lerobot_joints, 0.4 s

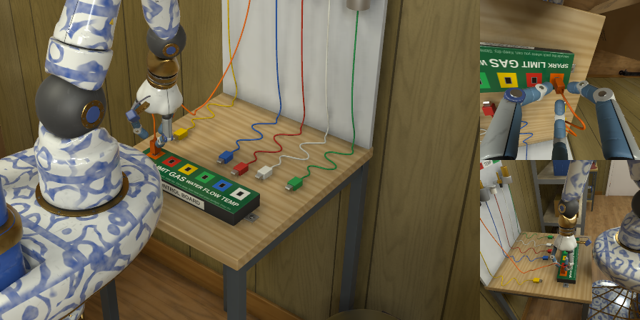R joints 1 22 11 143 44 14 -100, 352 109 825, 6 25 -97, 38 89 25, 28, tips 0 -22 147, 19 11 146, -19 11 147. Torso joints 510. Camera -647 -910 1717, 65 52 -56, 62 -78 0
{"j1.pos": 0.6, "j2.pos": 21.9, "j3.pos": 11.0, "j4.pos": 142.7, "j5.pos": 43.9, "j6.pos": 13.7, "j7.pos": -100.1, "grip.pos": 20, "thumb_x.pos": 0.0, "thumb_y.pos": -21.8, "thumb_z.pos": 146.8, "index_x.pos": 19.0, "index_y.pos": 10.8, "index_z.pos": 146.4, "middle_x.pos": -19.5, "middle_y.pos": 10.7, "middle_z.pos": 146.5, "t1.pos": 509.6}

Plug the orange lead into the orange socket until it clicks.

{"j1.pos": -20.0, "j2.pos": 21.5, "j3.pos": -5.1, "j4.pos": 140.8, "j5.pos": 35.1, "j6.pos": 15.9, "j7.pos": -76.2, "grip.pos": 10, "thumb_x.pos": 0.0, "thumb_y.pos": -13.5, "thumb_z.pos": 146.8, "index_x.pos": 12.9, "index_y.pos": 7.7, "index_z.pos": 146.4, "middle_x.pos": -13.3, "middle_y.pos": 7.6, "middle_z.pos": 146.6, "t1.pos": 509.6}
